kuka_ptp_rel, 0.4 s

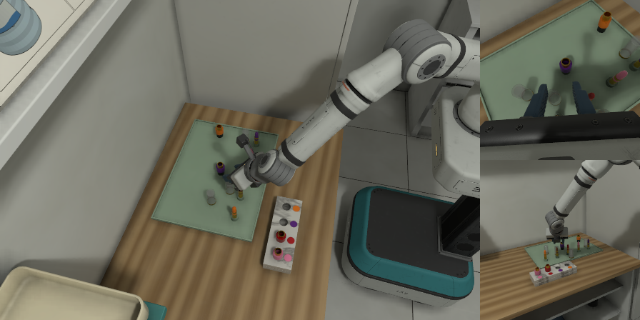R joints -36 61 78 -66 40 -65, 711 311 847, 59 -30 -75, -45 -89 -1, 39. Torso joints 536. Camera 513 875 1713, 18 -57 -80, -96 -28 -1

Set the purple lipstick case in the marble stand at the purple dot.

PTP_REL {A1 3.04, A2 4.74, A3 -10.21, A4 7.47, A5 5.90, A6 -4.71}
